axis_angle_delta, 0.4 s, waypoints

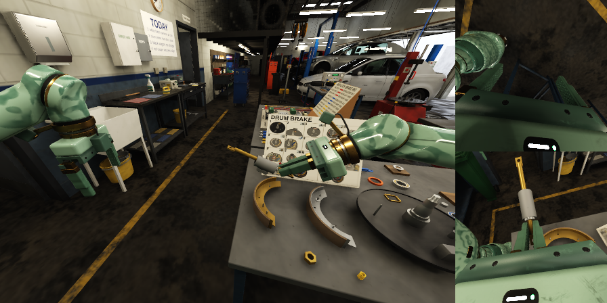R 524 -44 1098, 0 83 -55, 100 0 0, 9. L 399 419 1086, 1 0 -100, 94 35 1, 110. Base. Head 14 31. Camera 176 20 1344, 83 21 -51, 25 -97 0

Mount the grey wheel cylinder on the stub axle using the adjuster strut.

right position: 0.0 0.2 0.1; rotation: 1.00 -0.09 -0.02 0.3; gripper: 0.0
left position: 0.0 0.2 -0.1; rotation: -0.99 -0.14 0.02 0.1
base: 0.1 -1.2 0.1
